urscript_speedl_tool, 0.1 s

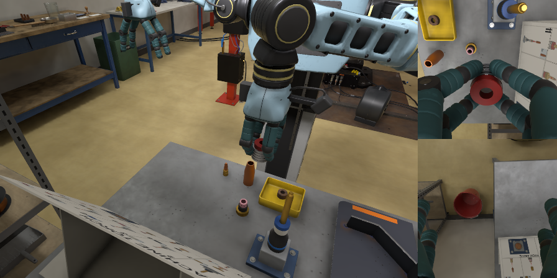R -185 207 724, 0 100 0, 88 0 -48, 112, tips 19 -66 131, 19 66 131, -19 66 131, -19 -66 131. L 96 285 358, 0 100 0, -46 0 -89, 5, tips 19 9 131, 19 -12 131, -19 -11 131, -19 10 130. Base. Camera 554, 0 59 81, 100 0 0

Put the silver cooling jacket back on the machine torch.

speedl(in_tool([0.000, 0.000, 0.000, 0.00, 0.00, 0.00]), a=5) # right
rq_move(0) # right
set_thumb([0.000, 0.000, 0.000]) # right
set_index([0.000, 0.000, 0.000]) # right
set_middle([0.000, 0.000, 0.000]) # right
set_ring([0.000, 0.000, 0.000]) # right
speedl(in_tool([0.089, 0.051, -0.011, 0.00, 0.00, 0.00]), a=5) # left
rq_move(255) # left
set_thumb([-0.001, 0.009, 0.004]) # left
set_index([0.000, -0.010, 0.004]) # left
set_middle([0.000, -0.014, 0.013]) # left
set_ring([0.000, 0.010, 0.003]) # left
set_base([0.000, 0.000, 0.00])
